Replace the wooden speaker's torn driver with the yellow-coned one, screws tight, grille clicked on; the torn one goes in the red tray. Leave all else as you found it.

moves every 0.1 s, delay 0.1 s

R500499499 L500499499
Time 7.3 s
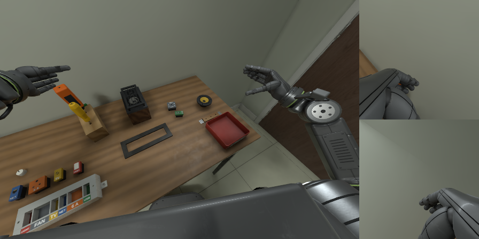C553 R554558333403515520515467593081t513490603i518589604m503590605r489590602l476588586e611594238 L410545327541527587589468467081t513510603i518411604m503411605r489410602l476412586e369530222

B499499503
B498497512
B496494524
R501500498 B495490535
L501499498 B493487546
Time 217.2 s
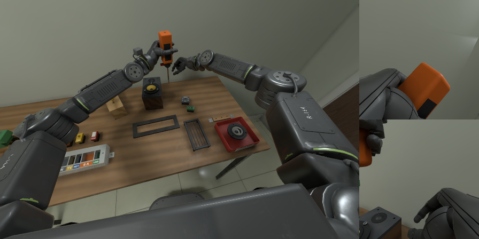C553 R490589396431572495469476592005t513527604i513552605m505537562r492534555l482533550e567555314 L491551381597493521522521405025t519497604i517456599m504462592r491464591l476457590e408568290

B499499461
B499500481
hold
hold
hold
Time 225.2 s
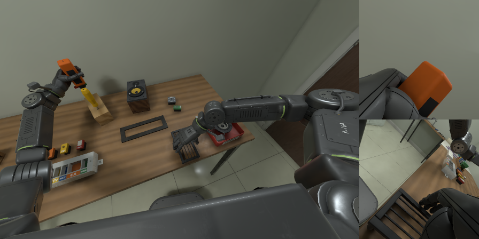C553 R504621303499600500406500465081t512490603i518589604m504590605r489590602l477586587e594559302 L385571373586495552551523417025t523497604i517456599m504462592r491464591l478456590e389591265

hold
hold
L499506499
L499505499
L499504500
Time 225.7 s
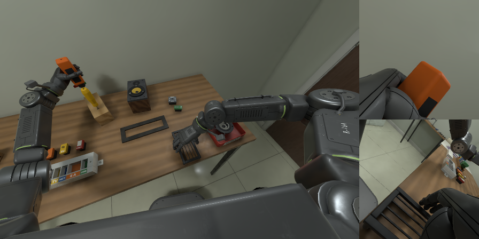C553 R505621303500600500406500465081t512490603i518589604m504590605r489590602l477587586e596559300 L386570372585494552552522417025t523497604i517456599m504462592r491464591l477457590e390590264

L499503500
hold
L500501499
hold
L500499499
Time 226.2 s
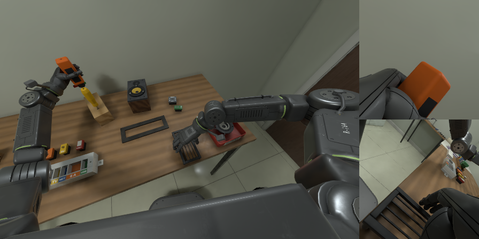C553 R505621303500600500406500465081t512490603i518589604m504590605r489590602l477587586e596559300 L386570372585494552552522417025t522497604i517456599m504462592r491464591l477457590e391590264

hold
L500496499
L500488498500500499500
L501483498
hold
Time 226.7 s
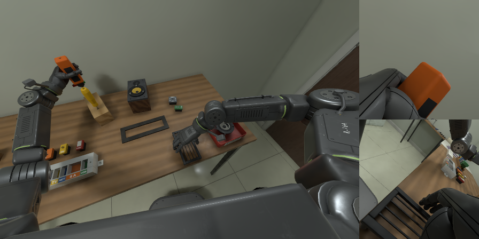C553 R505621302500600500406500465081t512490603i518589604m504590605r489590602l477587586e597559299 L386568372585493552552521417025t521497604i517456599m504462592r491464591l477457590e390590263

hold
L501497499
hold
hold
L502502498499500500500
L502506498
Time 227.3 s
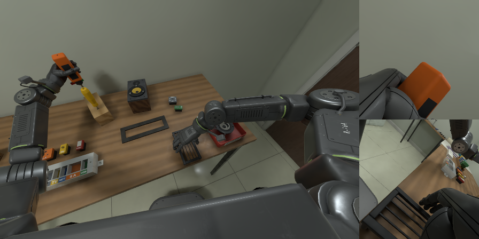C553 R505621302500600500406500465081t512490603i518589604m504590605r490590602l477587586e597559299 L386566372585493552552521417025t521497604i517456599m504462592r491464591l477457590e390589263

L502509498
L502510499
L501510499
L501511499
L501520499
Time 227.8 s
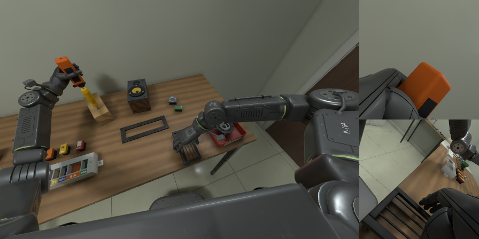C553 R505621302500600500406500465081t512490603i518589604m504590605r489590602l477587586e596559300 L386570372585493552552520417025t521497604i517456599m504462592r491464591l477457590e391591263

L501533499
L500546501
L498556502
L494505504500500499500
hold
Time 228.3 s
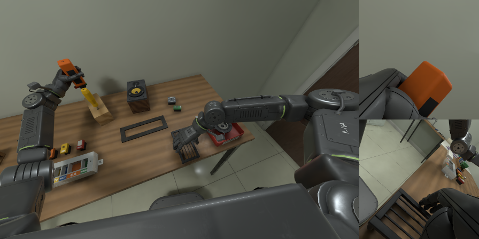C553 R504621303499600500406499465081t512490603i518589604m504590605r489590602l477587586e594559302 L385571373585494552552523417025t524497604i517456599m504462592r491464591l479456590e390591266

hold
hold
L500506499
L500505499
L499504500
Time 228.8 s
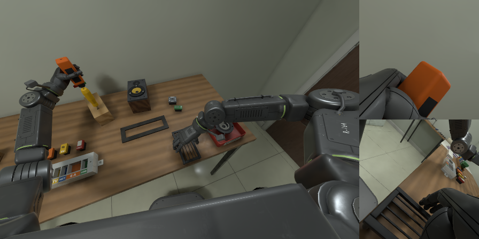C553 R505621303500600500406500465081t512490603i518589604m504590605r489590602l477587586e596559300 L386570373585494552552522417025t523497604i517456599m504462592r491464591l477457590e391591265

L499503500
hold
L500501499
hold
L501499499
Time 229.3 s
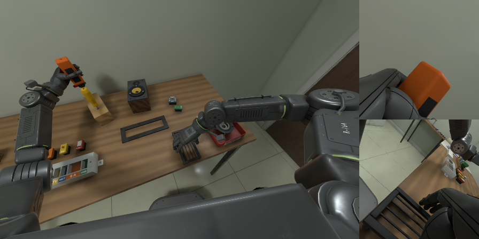C553 R505621303500600500406500465081t512490603i518589604m504590605r490590602l477587586e596559300 L386570372585494552552522417025t523497604i517456599m504462592r491464591l477457590e391591264

hold
L501495499500500500500
L502486498499500499500
L502483497
L502487497499501499500
